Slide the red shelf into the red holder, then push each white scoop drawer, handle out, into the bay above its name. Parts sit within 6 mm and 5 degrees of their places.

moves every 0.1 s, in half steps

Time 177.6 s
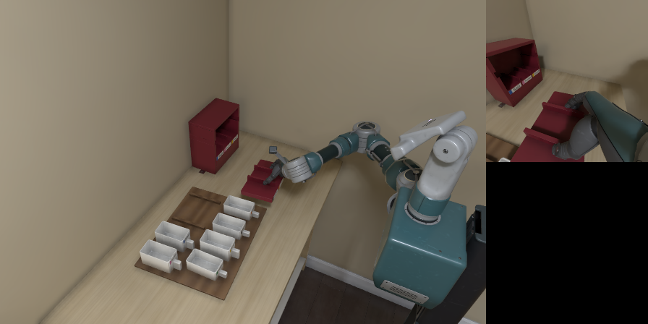C539 R534729510448582522540500592071t515505625i523591626m506591625r490543556l478542551e617689515

B493483500
hold
hold
hold
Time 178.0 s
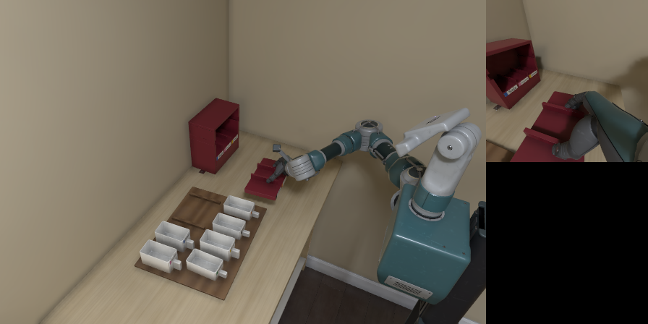C539 R535729511448582522539500592071t515505625i523591626m506591625r490543556l478542551e620689518

hold
hold
hold
hold
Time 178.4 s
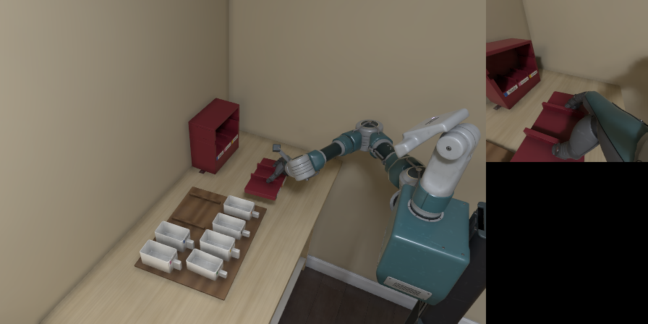C539 R536729512448582522540500592071t515505625i523591626m506591625r490543556l478542551e621689518

Rt504529497
hold
hold
hold
R496492513
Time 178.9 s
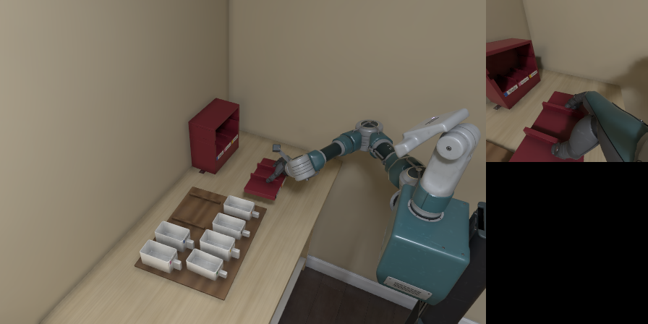C539 R536729512448582522539500592071t516505625i523591626m506591625r490543556l478542551e621689518

R492488531
R486480558501502501500
R480476573501504501500
R476470588
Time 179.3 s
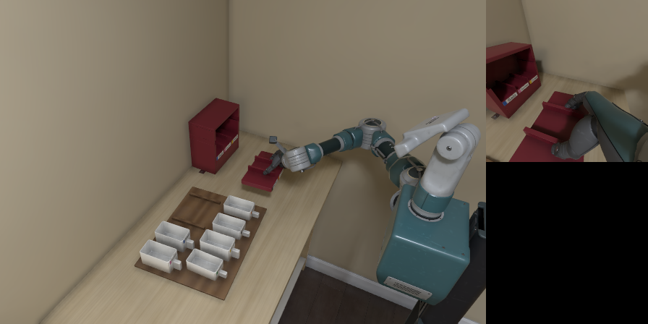C539 R533727522448582523541500591071t516505625i523591626m506591625r490543556l478542551e623687519

R475468592500504500500
R475466595501504501500t501529497
R472468592501504501500
R471468591501504501500
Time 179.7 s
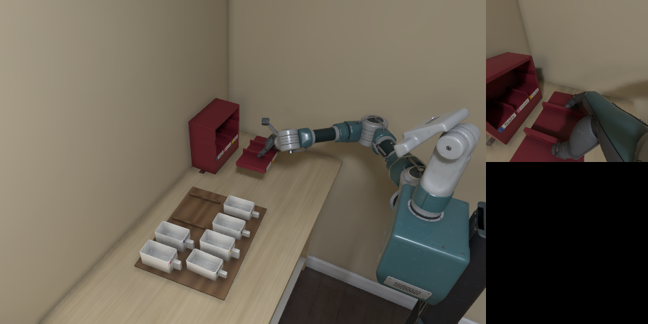C539 R528721542448582524543500590071t515505625i523591626m506591625r490543556l478542551e623684519

R468470588
R459476577501502501500
R452482562
R451488539
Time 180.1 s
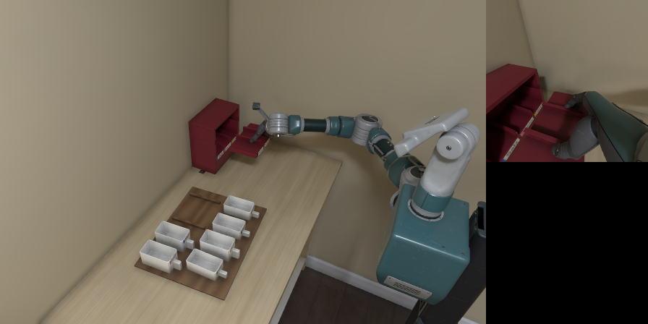C539 R520717559449582525544501590071t515505625i523591626m506591625r490543556l478542551e616683518

R462492522
R479496507
hold
R501496496
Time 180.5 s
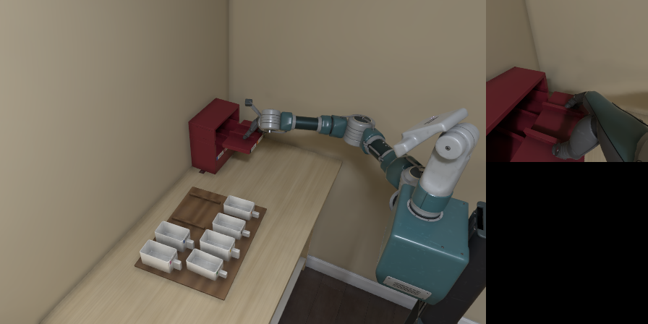C539 R514716563449582525544500590071t515505625i523591626m506591625r490543556l478542551e611683517

hold
hold
R486496500501502501500
R473494505503502503500
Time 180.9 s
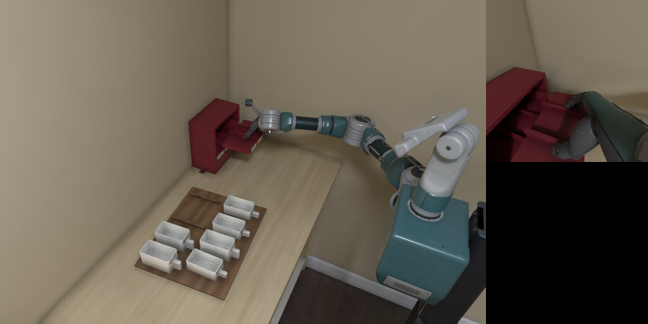C539 R514716563448582526545500589071t515505625i523591626m506591625r490543556l478542551e610683517

R469494506504502504500
R473494508
R477494506
R478494509501500501500
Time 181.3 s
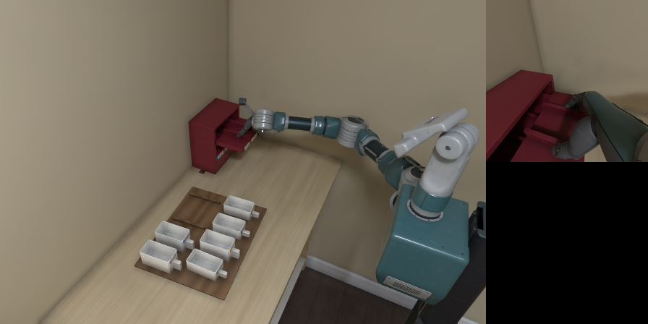C539 R508716565447581527546499589071t515505625i523591626m506591625r490543556l478542551e604683515

R475496509
R471498513
R461496518
R454496522
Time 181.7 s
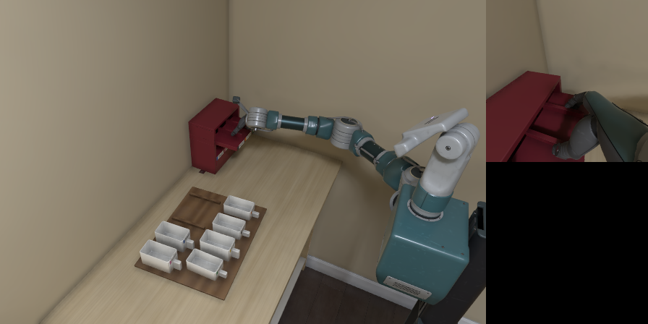C539 R501716568447580528545499589071t515505625i523591626m506591625r490543556l478542551e597683512

R454496519
R461498515
R478496509
hold
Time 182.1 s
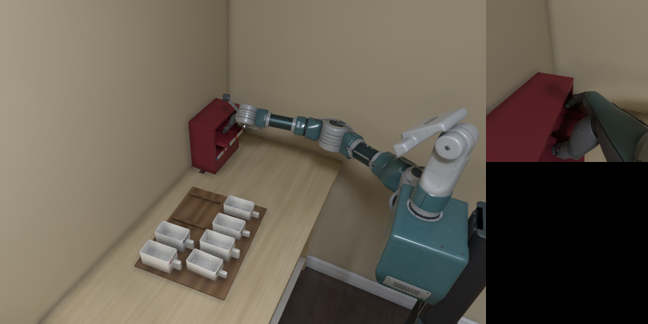C539 R493716572447580527545499589071t515505625i523591626m506591625r490543556l478542551e586682507

hold
hold
hold
hold
hold
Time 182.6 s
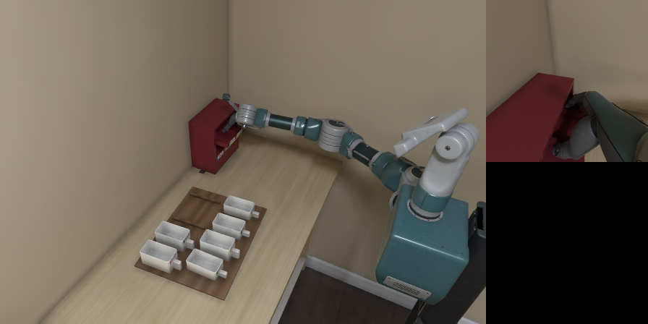C539 R493716573447580528546499589071t515505625i523591626m506591625r490543556l478542551e586682507

R503496494t504529497m501489499
hold
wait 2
R501498496t501515500i499491500m500495500
Rt499500500i499500500m499500500
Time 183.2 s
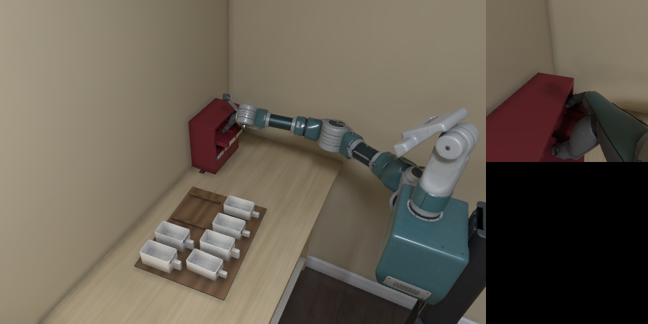C539 R493716572447580528546499589072t515504625i523591626m507592625r490543556l478542551e586682507

Rt500499500i500501500m500501500
Rt500499500i500502500m500502500
Rt501499500i501502500m501502500
Rt501498500i500502500m500503500
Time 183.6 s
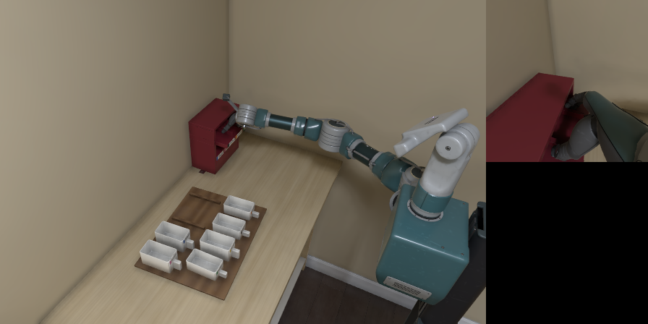C539 R493716572447580528546499589077t515502625i523594626m507594625r490543556l478542551e586682507

Rt500492500i500506500m500507500r500500503l501498502
Ri500506500r500499504l500499503
Rr500498507l500498506
Rl500500504
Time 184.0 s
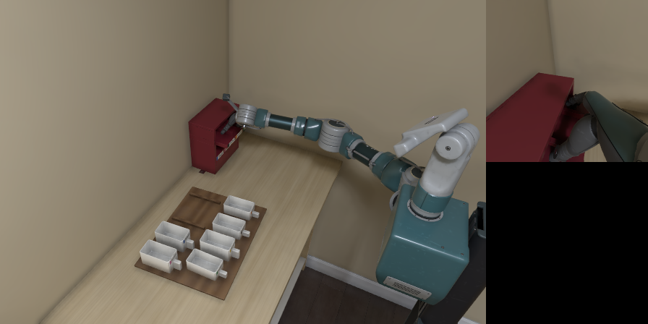C539 R493716572447580528546499589091t515494625i523600625m507600625r490541562l478540556e586682507

Rt500499500m499500500r499500503l500500502
Ri501500500r500500502l500500502
Rr500500502
hold
R514498491r500500502l501500501
R531498482
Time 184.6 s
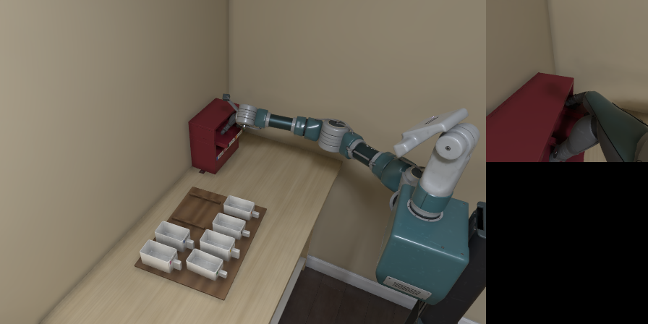C539 R493716572447580528545499589092t515493625i524600626m506600625r490541565l478540559e587682507

R553496474
R570496465l500499501
R570502462500502500500
R557514466500504500500
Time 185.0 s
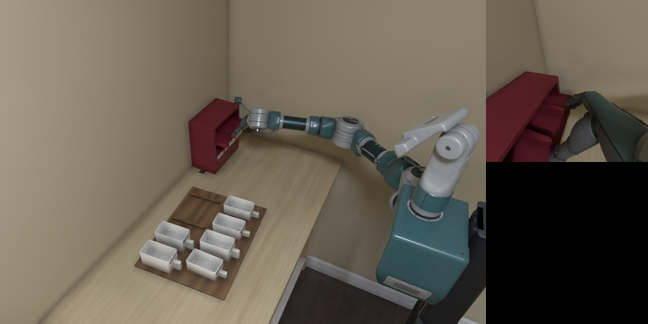C539 R506716566447580529546499589092t515493625i524600626m506600625r490541566l478539560e602683514

R532526478500508503500
R507538493500510503500
R482534505501508501500
R464516515
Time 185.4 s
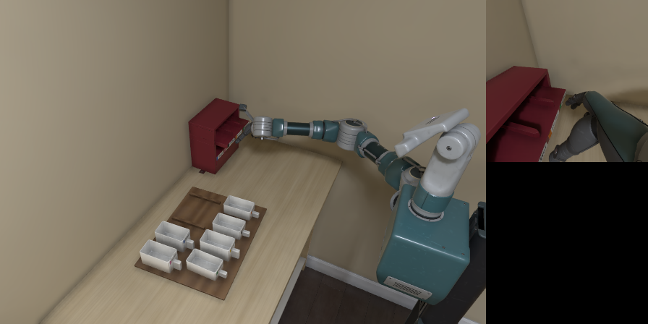C539 R508722565448579532551499586092t515493625i524600626m506600625r490541566l478539560e603686515

R457502519500502500500
R459496519
R462496516
R466496515
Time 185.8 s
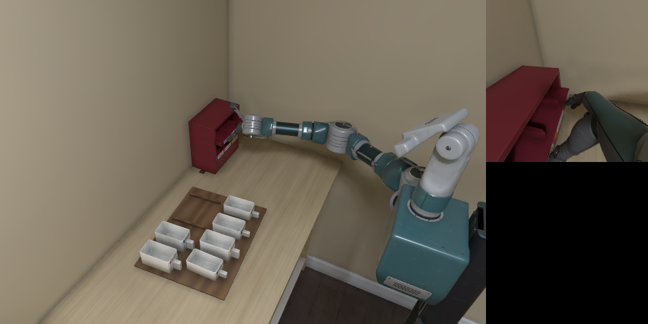C539 R500723569448579532552500586092t514493625i524600625m506600625r490541566l478539560e593686510

R476496510
Rt501500499
hold
hold
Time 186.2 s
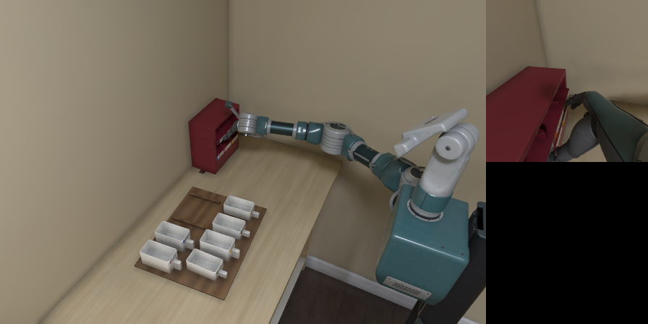C539 R496723571448579532552499586092t515494624i524600625m506600625r490541566l478539560e589685508

hold
Rt500500501
hold
R508500491501500501500
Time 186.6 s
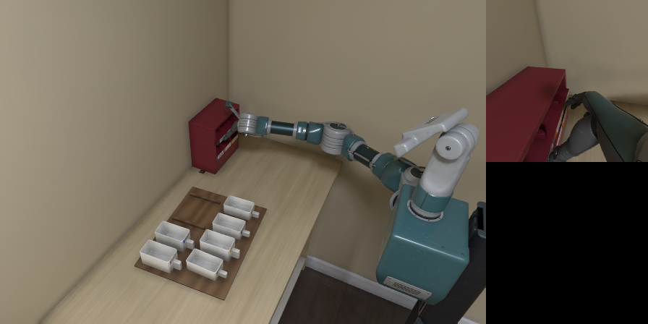C539 R497723571448579532552499586092t515493625i524600625m506600625r490541566l478539560e589685508

R522502485503500503500
R545506477503500506500
R566510466504500510500
R580512457506500511500
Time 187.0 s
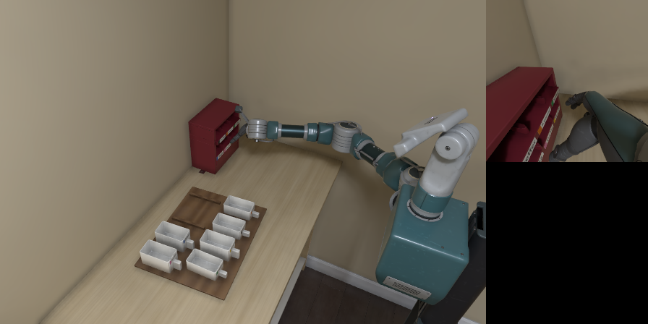C539 R506724566444575535552499585092t515493625i524600625m506600625r490541566l478539560e599687513

R588514452506500511500
R585514452506500511500
R583514455506498511500
R567512462504498510500
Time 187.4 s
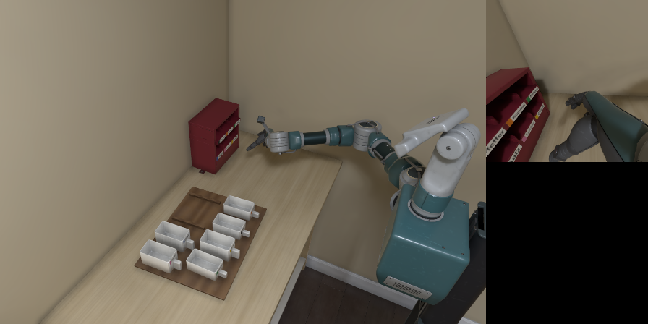C539 R523727557438569538551499586092t515494625i524600625m506600625r490541566l478539560e619689518

R552508472503500508500
R529504481
hold
hold
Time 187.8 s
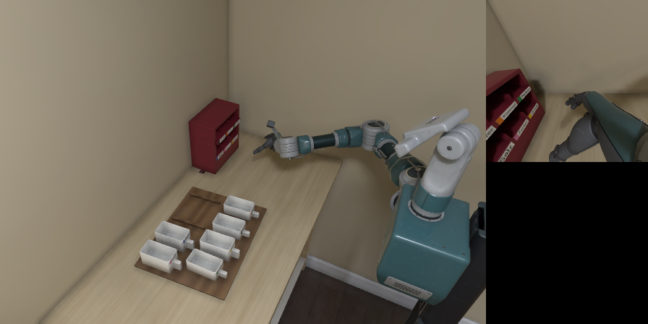C539 R528728554436567539552500586092t515494625i524600625m506600625r490541566l478539560e627689519

R500498497
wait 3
R501498499
hold
hold
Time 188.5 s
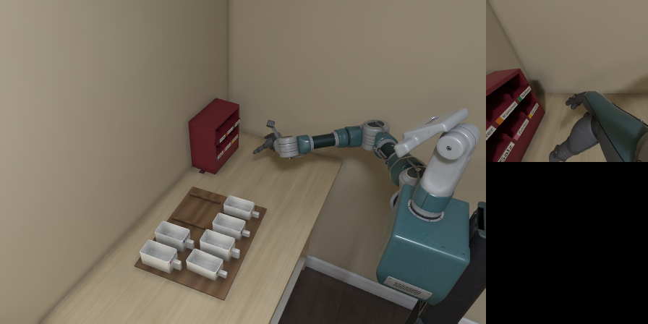C539 R528728555436567538552500586092t515494625i524600625m506600625r490541566l478539560e627689519

hold
Re499490501
Re494476503
Re496464504
Re492464503
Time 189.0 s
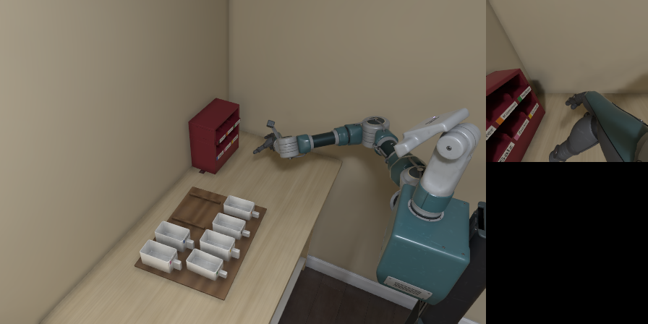C539 R528728555436567538552500586092t515494625i524600625m506600625r490541566l478539560e626685519

Re497466503
R501500496e490466502
Re493466502
Re490464502
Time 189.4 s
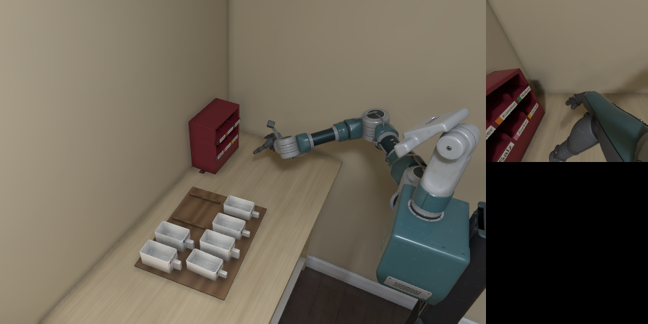C539 R528728555436567539552500586092t515494625i524600625m506600625r490541566l478539560e625678520

R500498492496502501500t500503500i500495500m500495500
R495498482489508509500t500509500i500490500m500489500
R489500465478514517500t500510500i500489500m500488500
R482496447464520526500t500509499i500496500m500495500
